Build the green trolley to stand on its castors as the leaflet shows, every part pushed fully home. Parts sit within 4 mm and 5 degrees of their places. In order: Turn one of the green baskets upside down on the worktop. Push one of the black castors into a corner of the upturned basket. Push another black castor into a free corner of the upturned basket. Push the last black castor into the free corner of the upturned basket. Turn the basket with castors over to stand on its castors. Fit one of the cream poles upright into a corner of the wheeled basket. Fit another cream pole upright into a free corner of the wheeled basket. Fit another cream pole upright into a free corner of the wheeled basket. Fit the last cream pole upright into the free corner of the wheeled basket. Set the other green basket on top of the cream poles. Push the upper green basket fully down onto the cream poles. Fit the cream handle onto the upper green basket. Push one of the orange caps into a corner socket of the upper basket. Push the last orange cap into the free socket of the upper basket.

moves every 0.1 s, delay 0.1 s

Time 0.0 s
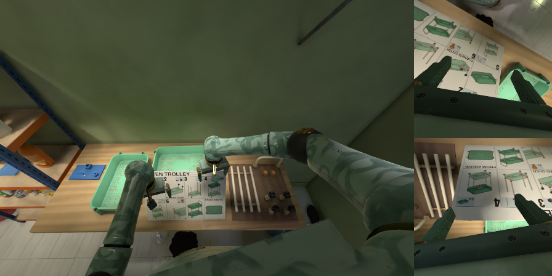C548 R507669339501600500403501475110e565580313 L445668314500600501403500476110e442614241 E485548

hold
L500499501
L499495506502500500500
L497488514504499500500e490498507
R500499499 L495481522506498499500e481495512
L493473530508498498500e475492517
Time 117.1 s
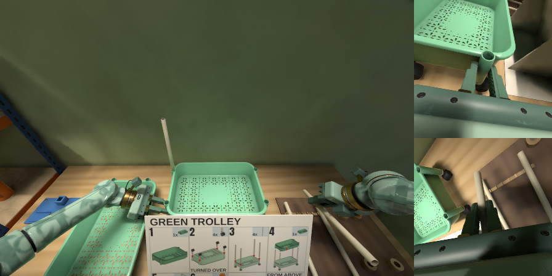C538 R588626320478591536588534466014e636546245 L464645327590544500499500400021e390594264 E500538

R454472498474510516500
R452476500477509514500
R449481502480508511500
R446487504484506508500e476491542
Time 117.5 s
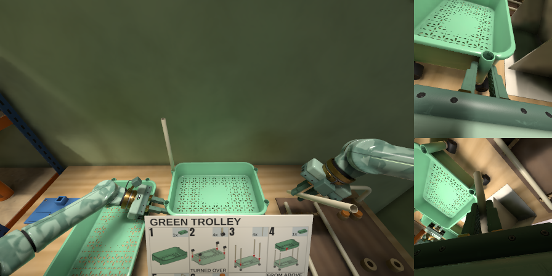C538 R569615319460591507572536441014e631542260 L464645327590544500499500400021e390594264 E500538

R445492506489505505500e472492542
R445496506492503503500e470494539
R446499506492503502500
R446499506493503502500
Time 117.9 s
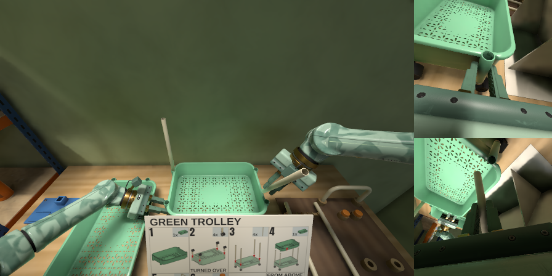C538 R546611322452588493565530430014e619538277 L464645327590544500499500400021e390594264 E500538

R445500506493502502500
R445499507493502501500e458501532
R446499507493503501500e456501529
R446499507494503502500e456504525
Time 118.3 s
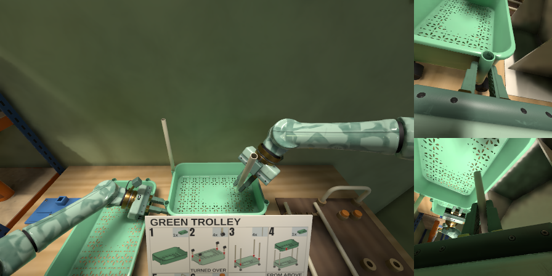C538 R519611325450585483562521424014e598539295 L464645327590544500499500400021e390594264 E500538

R446499507494502502500
R446499507493502502500e455516518
R445499507493503502500e455522514
R445499507493503502500e454527510
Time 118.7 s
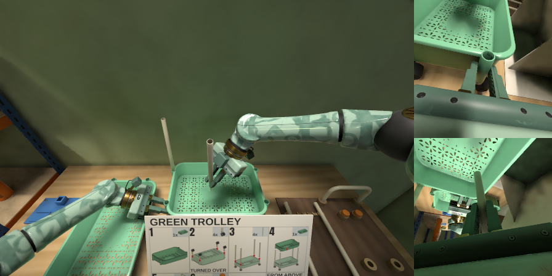C538 R499610328448582477559515421014e584542302 L464645327590544500499500400021e390594264 E500538

R446499507493503502500e452531506
R447503502493503501500e450530502
R450508495493503501500e452528498
R458512489494503501500e462523495
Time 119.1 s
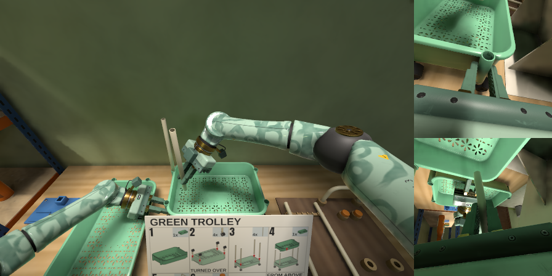C538 R473611330445577468556505417014e557557304 L464645327590544500499500400021e390594264 E500538

R470513486495502501500
R484509490497502500500
R495504496499501500500
hold
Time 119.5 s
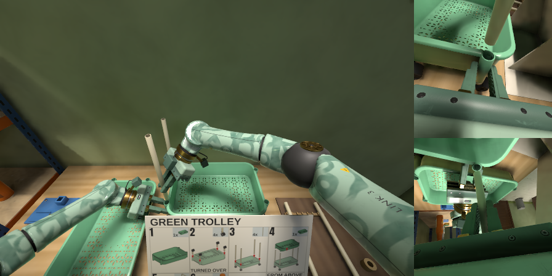C538 R462615326444575465554500416014e550561303 L464645327590544500499500400021e390594264 E500538

hold
R500505499
R499510498
R499510498
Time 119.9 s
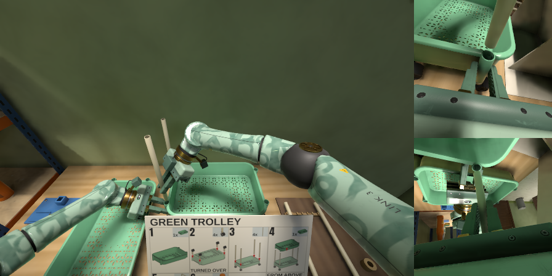C538 R462617325444575465554500416014e550563303 L464645327590544500499500400021e390594264 E500538

R499508500
R500507500
R500506500
R501503500
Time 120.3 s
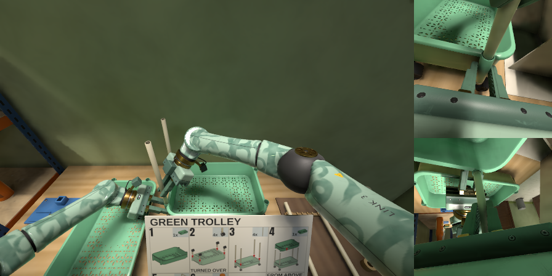C538 R461620325444575464554500416014e549564302 L464645327590544500499500400021e390594264 E500538

hold
hold
R500507500
R500513500
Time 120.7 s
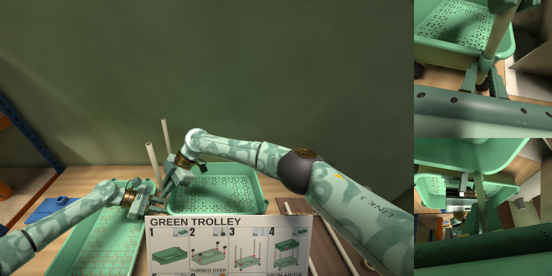C538 R462621325444575465554501416014e549565302 L464645327590544500499500400021e390594264 E500538

R500515500
R500514499
R499514499
R499514499
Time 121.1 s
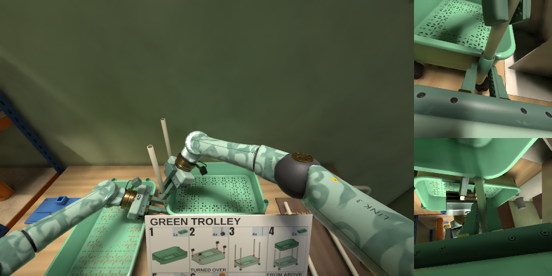C538 R461624326443574464554500416014e547567301 L464645327590544500500501400021e390594264 E500538

R498514498
R498514498
R498512498
hold
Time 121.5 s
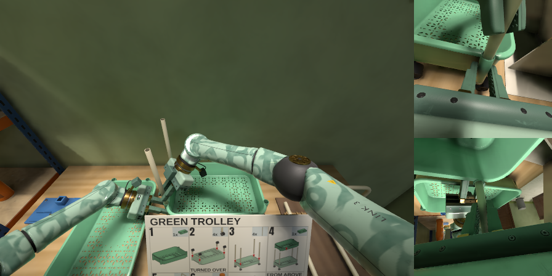C538 R461627325443574464554500416014e546569301 L464645327590544500499501400021e390594264 E500538

hold
R500508499
R501503500
R503499501501500499526
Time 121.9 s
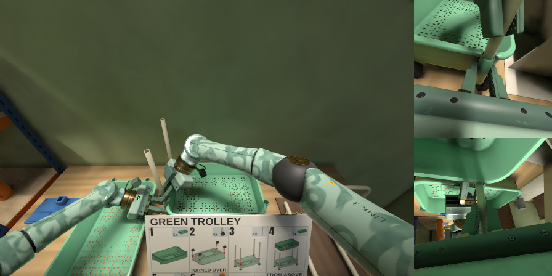C538 R461627325443574464554500416014e547569301 L464645327590544500499501400021e390594264 E500538

R502498501
hold
R500499499
R502499501
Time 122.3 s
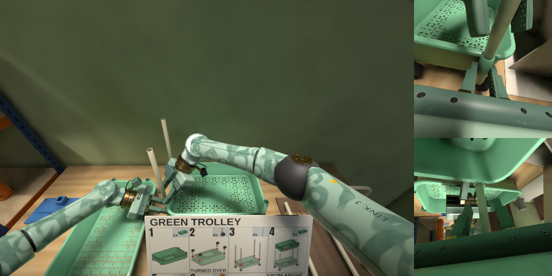C538 R462626325444575465553501415040e547568301 L464645327590544500499500400021e390594264 E500538

R512495507
R523492514500500500492e515492505
R533490519501500500500
R540490520502499500500
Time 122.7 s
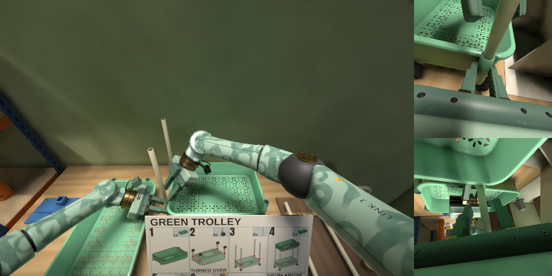C538 R468624329444575465553501416032e554566302 L464645327590544500499500400021e390594264 E500538

R549493516506498500500e541500501
R556496511510497499500
R560499508513496498500
R560500507515496498500
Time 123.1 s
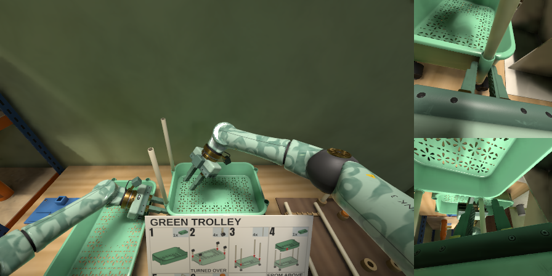C538 R487622335445578471555508417032e568565302 L464645327590544500499500400021e390594264 E500538

R561501506515495497500
R562502504515495497500e551493483
R561501502515495497500
R561501501515495496500
